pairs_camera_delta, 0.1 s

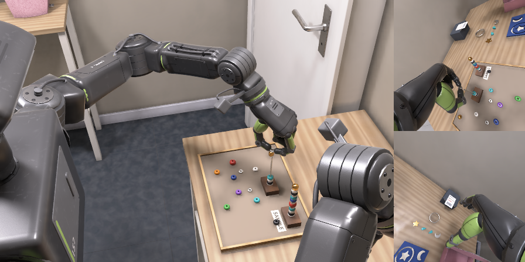R 279 165 609, 5 74 67, 98 -15 9, 96, tips 15 -12 123, 21 106 124, 4 106 125, -13 107 122, -28 104 102. L 178 49 995, 6 74 67, -86 -31 41, 3, tips 18 -32 106, 19 -54 108, 7 -45 65, -10 -41 58, -21 -41 52. Base. Camera 853, -5 -74 -67

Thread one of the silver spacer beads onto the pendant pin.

R: position x=+0 y=+0 z=+0 | L: position x=+0 y=+8 z=+7 rotation rx=+0.0 ry=-0.1 rz=+0.0 grip=-3 thumb thumb_x=-1 thumb_y=-2 thumb_z=-1 index index_x=+1 index_y=+4 index_z=-2 middle middle_x=+0 middle_y=+0 middle_z=+0 ring ring_x=+0 ring_y=+0 ring_z=+0 little little_x=+0 little_y=+0 little_z=+0 | base forward=+0 left=+0 turn_left=+0.0
